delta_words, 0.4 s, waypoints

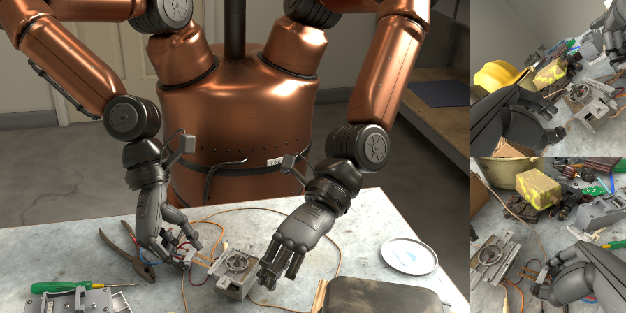R -69 492 542, 67 74 -5, -48 38 -79, 10, tips 13 23 104, 13 56 106, 6 37 57, -8 35 50. L 50 480 484, -34 92 -20, 46 35 81, 20, tips 13 -23 104, 20 -55 106, 5 -55 105, -8 -34 55. Camera 519, 0 51 86, 100 0 0

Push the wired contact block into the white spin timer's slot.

R down 4 tipnear 1 tipright 3 close 10t501504499i500495498m500500500r500500500 L left 1 open 1t500500500i500500500m500500500
